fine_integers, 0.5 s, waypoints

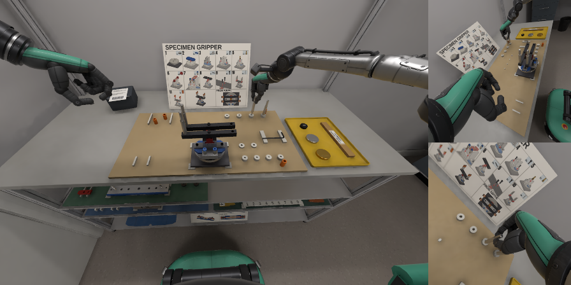R 702 -217 113, 1 0 -100, 97 24 1, 0, tips 15 36 124, 17 55 126, 7 44 64, -10 41 57, -21 41 52. L 480 272 248, -25 -24 -94, -70 71 0, 4, tips 18 -33 106, 18 -61 108, 6 -43 74, -10 -40 66, -22 -39 60. Base. Head -3 40. Camera 147 -4 456, 67 -4 -75, -5 -100 1
70178,-21749,11261,19295,24725,75,0,1495,3588,12391,1727,5456,12574,655,4402,6414,-1021,4091,5711,-2146,4057,5172,48038,27187,24760,10661,-26029,1829,436,1785,-3288,10633,1791,-6122,10793,643,-4327,7436,-1017,-4040,6596,-2161,-3870,5990,0,0,0,-517,6956

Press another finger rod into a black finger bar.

63053,-16945,15975,19284,24731,83,36,1629,4665,12054,1835,4373,12146,654,4504,6237,-1002,4352,5548,-2104,4058,5151,48001,27144,24803,10808,-26017,1826,449,1833,-3284,10634,1767,-6173,10770,638,-4340,7460,-1021,-4044,6559,-2135,-3865,5993,25,1,1,-506,6827
